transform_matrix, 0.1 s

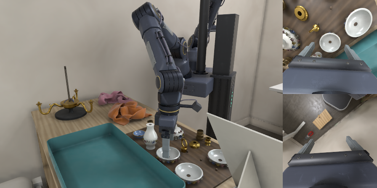R 42 -439 346, 0 0 -100, 87 50 0, 110. L -127 671 58, 0 0 -100, -29 96 0, 102. Base. Camera -380 1233 430, 51 -81 -29, -85 -53 -2
right matrix: -0.500 0.866 0.002 0.042 0.866 0.500 0.000 -0.439 -0.001 0.002 -1.000 0.346; gripper: 0.110
left matrix: -0.958 -0.287 0.001 -0.127 -0.287 0.958 -0.001 0.671 0.000 -0.001 -1.000 0.058; gripper: 0.102
base: 0.000 0.000 0.000

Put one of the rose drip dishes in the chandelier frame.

right matrix: -0.500 0.866 0.001 0.041 0.866 0.500 0.001 -0.439 0.000 0.001 -1.000 0.346
left matrix: -0.958 -0.286 0.000 -0.127 -0.286 0.958 0.000 0.672 0.000 0.000 -1.000 0.037
